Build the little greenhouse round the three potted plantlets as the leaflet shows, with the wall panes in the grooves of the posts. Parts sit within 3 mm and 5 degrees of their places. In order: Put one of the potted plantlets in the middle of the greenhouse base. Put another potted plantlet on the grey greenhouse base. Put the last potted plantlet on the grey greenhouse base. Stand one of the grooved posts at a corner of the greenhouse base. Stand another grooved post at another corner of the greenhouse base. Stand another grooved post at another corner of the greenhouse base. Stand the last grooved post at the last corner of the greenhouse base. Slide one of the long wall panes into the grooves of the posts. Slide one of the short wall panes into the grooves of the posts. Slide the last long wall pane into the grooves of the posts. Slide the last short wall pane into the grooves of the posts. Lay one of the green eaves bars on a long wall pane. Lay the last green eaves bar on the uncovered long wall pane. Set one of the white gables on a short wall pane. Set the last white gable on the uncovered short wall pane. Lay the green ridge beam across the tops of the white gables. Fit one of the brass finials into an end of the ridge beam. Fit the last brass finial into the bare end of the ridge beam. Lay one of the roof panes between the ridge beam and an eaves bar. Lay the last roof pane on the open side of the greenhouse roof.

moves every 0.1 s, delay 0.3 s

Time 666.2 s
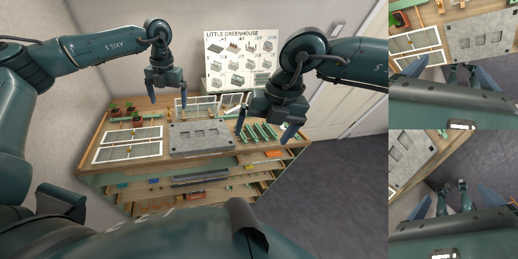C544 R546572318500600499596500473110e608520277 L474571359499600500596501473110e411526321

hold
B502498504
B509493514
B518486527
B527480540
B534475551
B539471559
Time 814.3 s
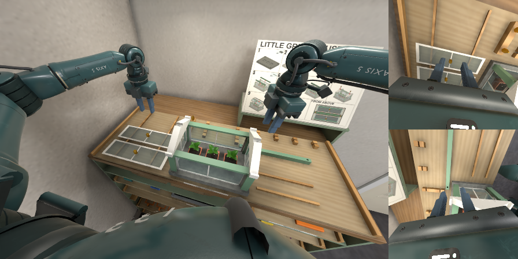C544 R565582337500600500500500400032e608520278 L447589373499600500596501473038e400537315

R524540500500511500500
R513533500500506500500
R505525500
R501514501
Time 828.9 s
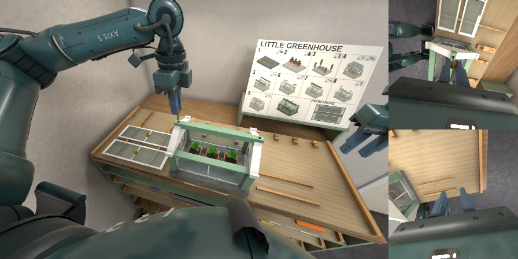C544 R605575307500600499596500473032e632530239 L485562336499600500527500596014e414523322

L500505500
L500507500
L500508500
L500509500
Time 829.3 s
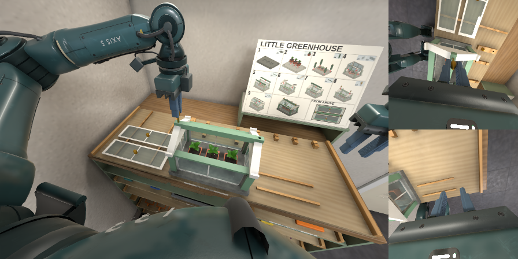C544 R605575307500600499596500473032e632530239 L485565336498600500527500596014e414524322

L500508500
L500508500
L500507500
L500506500
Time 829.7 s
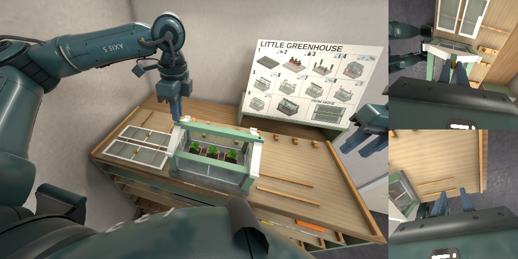C544 R605575307500600499596500473032e632530239 L485568336498600500527500596014e414526322

L500504500
hold
hold
L500500500500500500517
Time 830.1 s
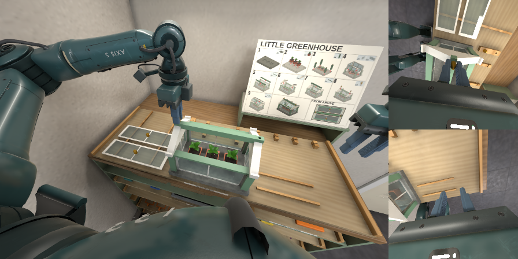C544 R605575307500600499596500473032e632530239 L485571336498600500527500596014e413527322

hold
hold
hold
hold
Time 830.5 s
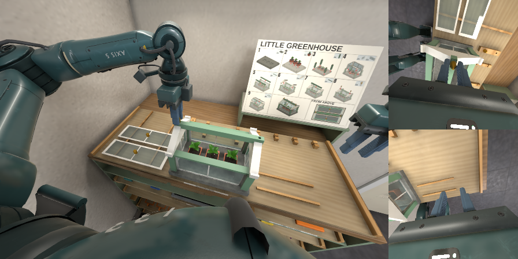C544 R605575307500600499596500473032e632530239 L485571336498600500527500596023e413528322

hold
L500489500e501491499
L500478501
L501476507500505500500
L503483516500511500500
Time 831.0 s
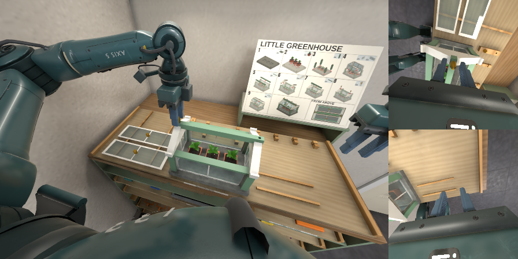C544 R605575307500600499596500473032e632530239 L485571336498600500527501596031e413528322

L506497530500518500500
L508511540500524500500
L508525544500527500500
L508535544501528500500
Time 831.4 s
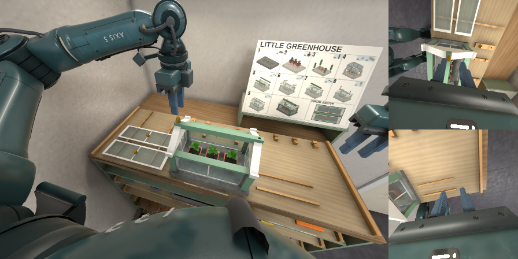C544 R605575307500600499596500473032e632530239 L486563341499600500538500592031e415524322

L508541543501527500500
L508544540501525499500
L506549532501520499500
L504551522501514500500
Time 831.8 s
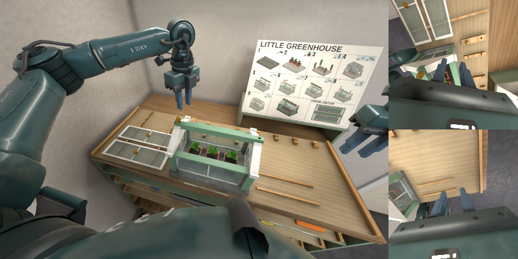C544 R605575307500600499596500473032e632530239 L489574360498600500571501570031e423529326

L502543511501507500500
L501531504
L500516501
L500506500
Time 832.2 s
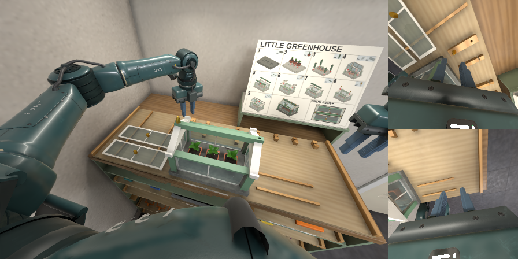C544 R605575307500600499596500473032e632530239 L491594372498600500587501549031e430538329

hold
hold
L500507499
L500515499
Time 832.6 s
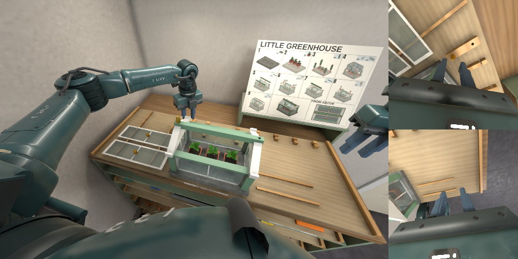C544 R605575307500600499596500473032e632530239 L491600372499600501587501549031e431542329

L500520500
L500520500
L500518500
L500513500
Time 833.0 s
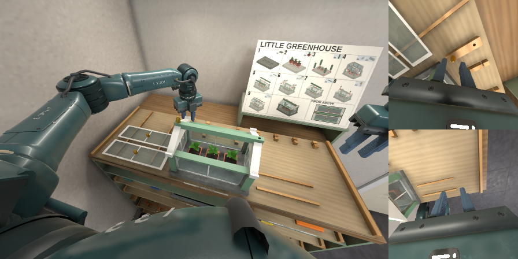C544 R605575307500600499596500473032e632530239 L491604372499600501587501549031e431544329

L500507500
hold
hold
hold
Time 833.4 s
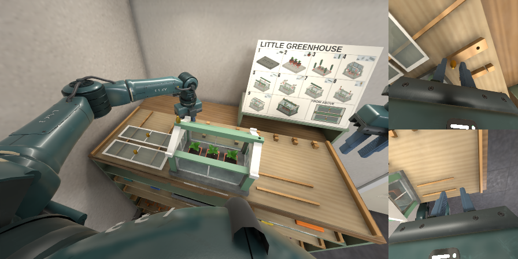C544 R605575307500600499596500473032e632530239 L491611372499600501587501549031e431547328

L500499500499500500470
hold
hold
hold
hold
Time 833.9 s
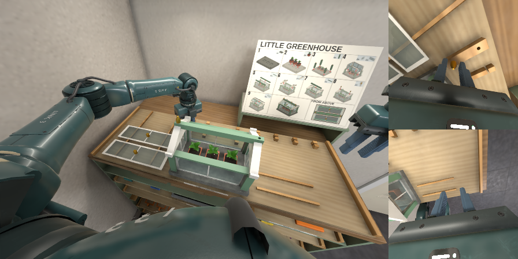C544 R605575307500600499596500473032e632530239 L491611372499600500587501549023e432547328

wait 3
L500489500
L500477500e498484501
L501467499e498480501
L504463496500499501500e501482501
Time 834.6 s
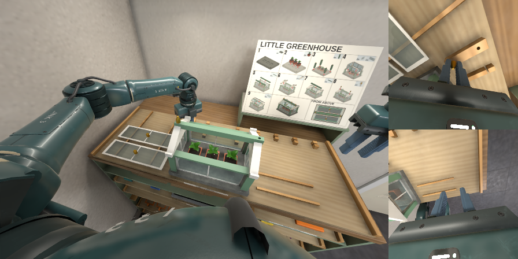C544 R605575307500600499596500473032e632530239 L491611372499600500587501549014e432547328

L512460488500495500500
L521460479500491500500
L527461473500489500500
L530463470500487500500
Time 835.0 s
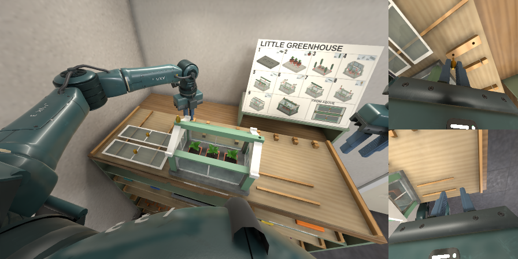C544 R605574307500600499596500473032e632530239 L492598372499600501587501549014e431540329

L531464469499487500500
L532465468499487500500
L533467466500486500500
L534471465500485500500
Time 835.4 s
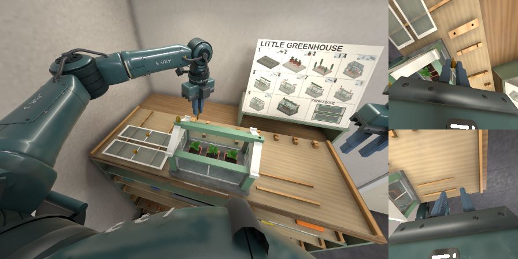C544 R605574307500600499596500473032e632530239 L503581361499600501578500563014e436532329

L536476463500484500500
L538481462500484500500
L539487461500483499500
L539491461499483499500
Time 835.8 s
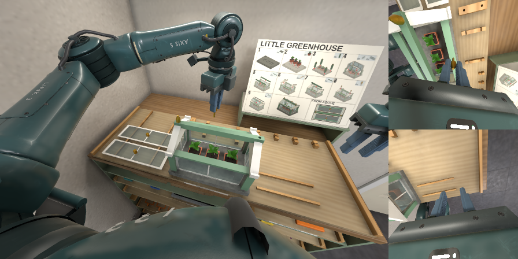C544 R605574307500600499596500473032e632530239 L517567347499600501563500578014e446524329

L537493463499484500500
L533495467500486500500
L522502478500491499500
L512507488500495499500
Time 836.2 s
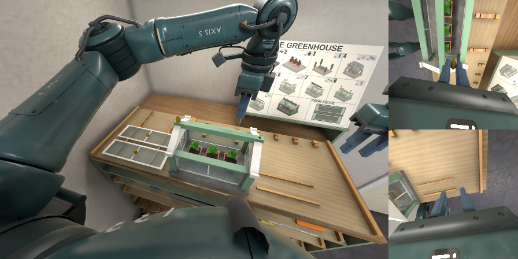C544 R605574307500600499596500473032e632530239 L534561330499600501542500591014e461519326

L504506496
L501502499
hold
hold
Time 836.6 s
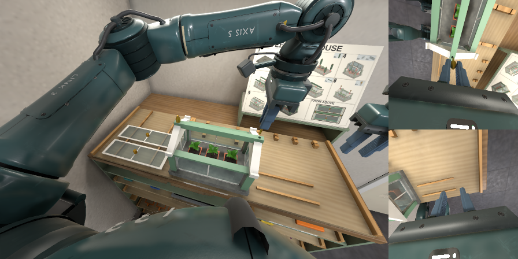C544 R605574307500600499596500473032e632530239 L545561320499600501528500596014e471518323

L500502501
L500504501499500500500
L500505500
L500505500
L500505500
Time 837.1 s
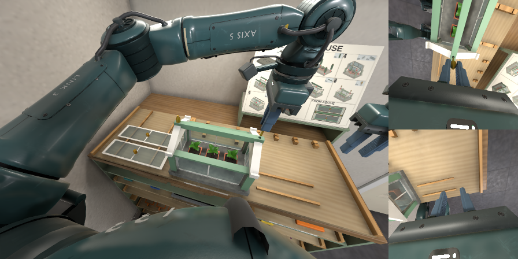C544 R605574307500600499596500473032e632530239 L545562320499600501527499596014e472518323

L500506500
L500507500
L500507500
L500508500
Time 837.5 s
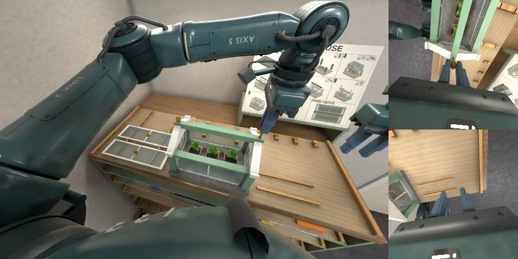C544 R605574307500600499596500473032e632530239 L545564320499600500527500596014e471520323

L500509500
L500508500
L500507500
L500505500
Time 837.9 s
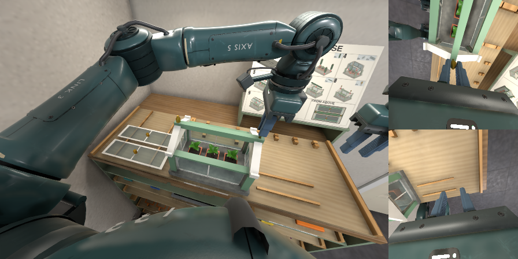C544 R605574307500600499596500473032e632530239 L545567320499600500527500596014e471521324

L500504500
hold
hold
hold
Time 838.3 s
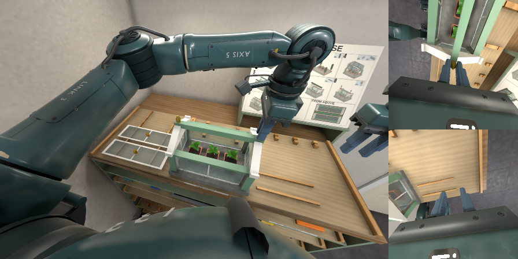C544 R605574307500600499596500473032e632530239 L545570320499600500527500596014e471523324

L500500500500500500517
hold
hold
hold
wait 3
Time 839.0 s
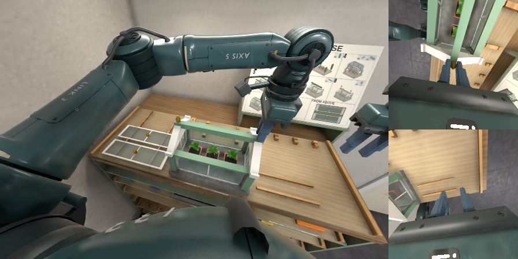C544 R605574307500600499596500473032e632530239 L545571320499600500527500596014e471523324

hold
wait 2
L500489500500500500504
L499478500
L493475502
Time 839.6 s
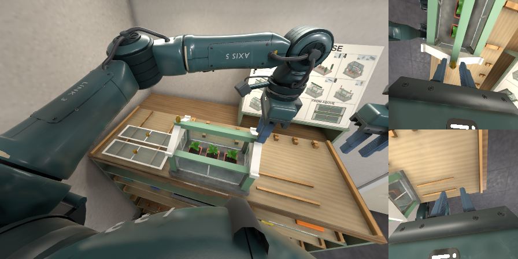C544 R605574307500600499596500473032e632530239 L545571320499600500527500596031e471523324

L485479506
L472487513
L461493518
L452496520
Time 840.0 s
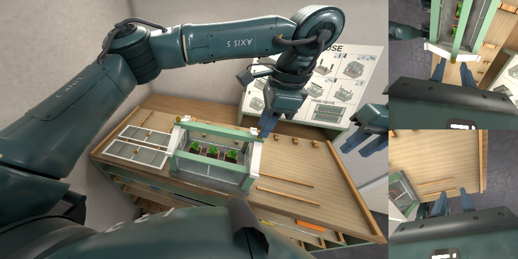C544 R605574307500600499596500473032e632530239 L544564320499600500527500596035e470520324

L448497521500500500500
L448497522
L448496523
L447496523e452501496
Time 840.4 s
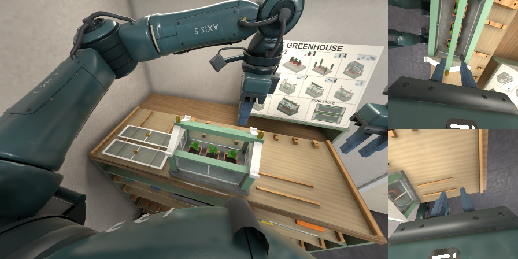C544 R605574307500600499596500473032e632530239 L528559327500600500527500596035e455519327

L447497523e452495491
L448500522e454494487
L448504522
L449510522
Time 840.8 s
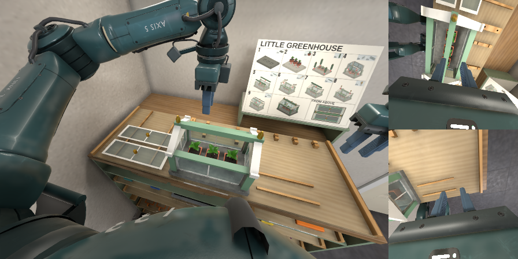C544 R605575307500600499596500473032e632530239 L505558336500600500527500596035e433521327

L450517522
L453525521501500501500
L457531519
L461537517
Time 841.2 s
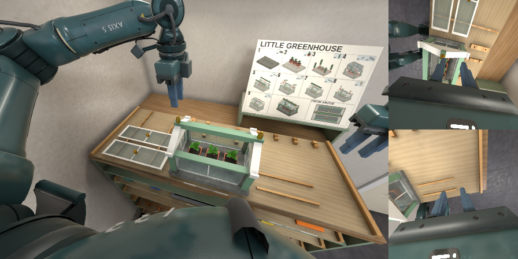C544 R605575307500600499596500473032e632530239 L482560345500600499527500596035e414522321

L464541515e479515487
L466544514e480514486
L468545514e485518489
L470544513
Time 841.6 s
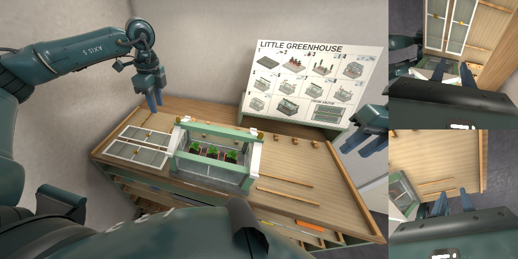C544 R605575307500600499596500473032e632530239 L463573353500600500527500596035e400530315

L472541512
L481534508
L490526504
L497515501
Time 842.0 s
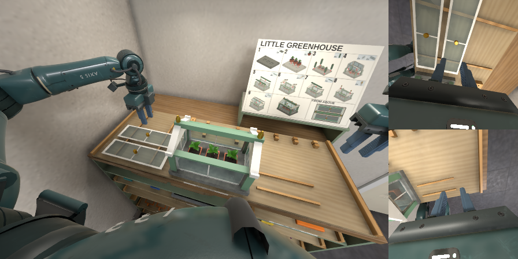C544 R605574307500600499596500473032e632530239 L449592359499600500528501596035e393537310

hold
hold
hold
L501507500
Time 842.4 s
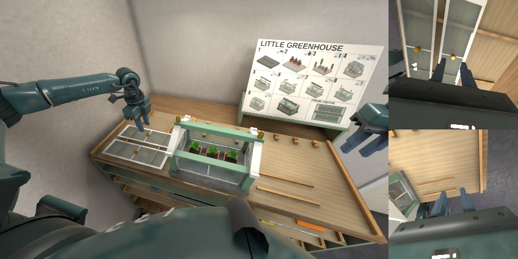C544 R605574307500600499596500473032e632530239 L443603361499600500528500596035e392540308

L501514500
L501519500
L500520500
L500518500
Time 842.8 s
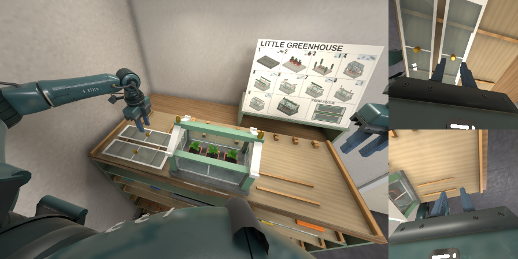C544 R605574307500600499596500473032e632530239 L443605361499600500528500596035e392541308

L500513500
L500507500
hold
hold
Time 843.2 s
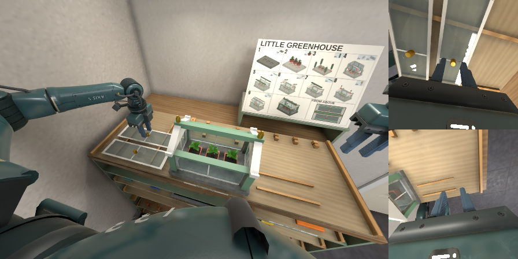C544 R605574307500600499596500473032e632530239 L444613361499600500528500596035e393543309

hold
L500500500500500500466
hold
hold
hold
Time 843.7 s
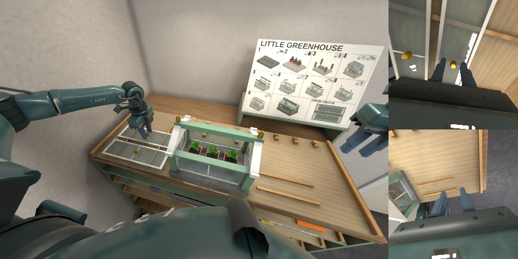C544 R605574307500600499596500473032e632530239 L444614361499600500528500596035e393544309

hold
hold
hold
hold
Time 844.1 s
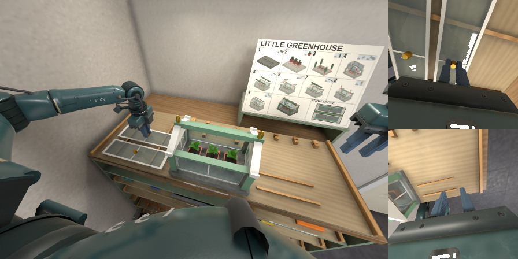C544 R605574307500600499596500473032e632530239 L444614361499600500528500596013e393544309

L500489500
L500475500
L500460500
L501450500
L500444500e499482499
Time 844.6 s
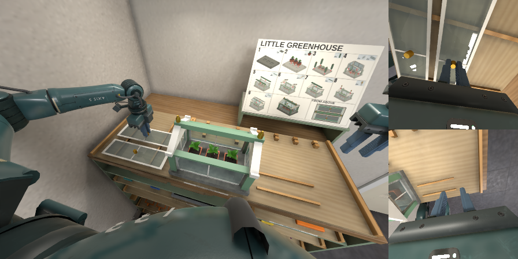C544 R605574307500600499596500473032e632530239 L444611361499600500528500596013e393543309

L500443500e501479500
L501443499
L504445497500499500500
L512447492502499499500
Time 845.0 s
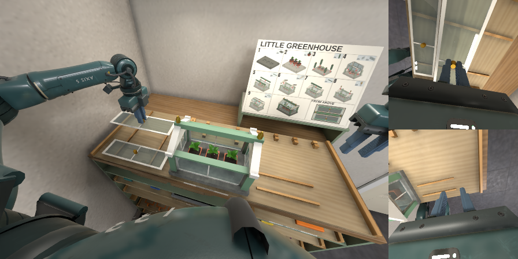C544 R605575307500600499596500473032e632530239 L444590361499600500528500596013e391538308

L520452486504500499500
L528460479506500499500
L535469473507500498500
L540479470509500497500
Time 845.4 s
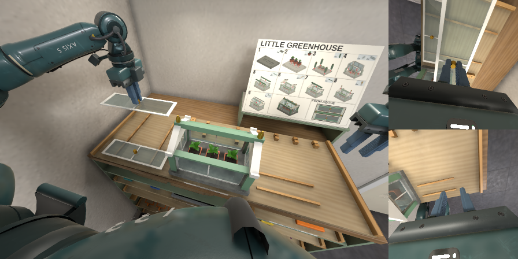C544 R605574307500600499596500473032e632530239 L447566359500600502527498596013e393530308

L543487468509501497500
L544496467509500497500
L544504467509500497500e518489511
L544510468509500497500
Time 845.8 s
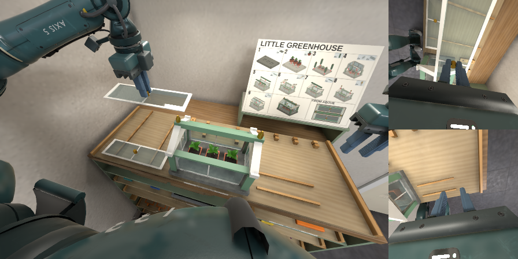C544 R605574307500600499596500473032e632530239 L463554347503599515526485595013e396525310

L544512468509501497500
L544513467509501497500
L543512467509500497500
L543512468509500496500
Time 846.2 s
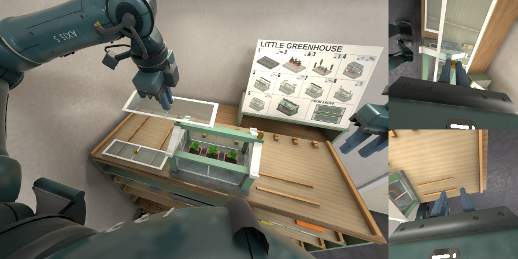C544 R605575307500600499596500473032e632530239 L482557334506595529526470592013e404521315

L541513469508500497500e554487513
L535521475507500497500e552493509
L528528482506500498500
L516529491
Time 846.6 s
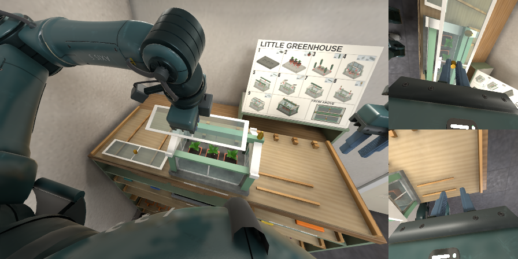C544 R605575307500600499596500473032e632530239 L501562320511590542525456587013e423517323

L506524498501501499500
L500514501
hold
L500500500
